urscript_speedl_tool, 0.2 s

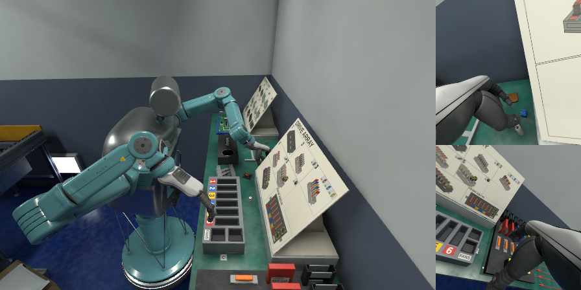R -84 460 426, 0 100 0, 92 0 -39, 96, tips 15 -12 123, 21 106 124, 4 106 125. L 214 644 863, 16 94 -30, -88 0 -47, 13, tips 15 -27 124, 16 -67 126, 7 -44 74. Base. Camera 701, -1 52 86, 100 3 0

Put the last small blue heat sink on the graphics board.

speedl(in_tool([0.000, 0.000, 0.000, 0.00, 0.00, 0.00]), a=5) # right
rq_move(0) # right
set_thumb([0.000, 0.000, 0.000]) # right
set_index([0.000, 0.000, 0.000]) # right
set_middle([0.000, 0.000, 0.000]) # right
speedl(in_tool([0.011, 0.000, 0.039, 0.07, -0.08, -0.18]), a=5) # left
rq_move(219) # left
set_thumb([0.000, 0.000, 0.000]) # left
set_index([0.000, 0.000, 0.000]) # left
set_middle([0.000, 0.000, 0.000]) # left
set_base([0.000, 0.000, 0.00])
